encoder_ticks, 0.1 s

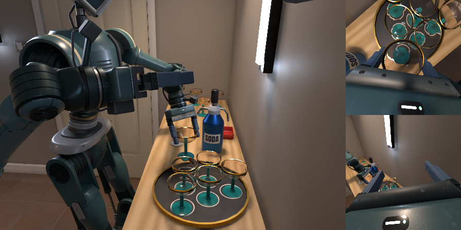R joints -7 58 45 108 -55 66 -59, 418 -396 481, 68 73 -7, 71 -64 28, 110. L joints 61 30 -82 118 -132 76 41, 401 6 160, 31 -30 -90, -72 -69 -2, 89. Torso joints 484. Base. Camera 517 -821 588, -19 91 -37, 98 20 -1
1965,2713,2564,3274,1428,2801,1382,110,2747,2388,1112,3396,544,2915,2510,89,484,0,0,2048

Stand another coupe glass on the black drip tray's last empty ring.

1965,2714,2564,3275,1428,2801,1383,110,2720,2375,1089,3354,518,2864,2480,84,483,0,0,2048
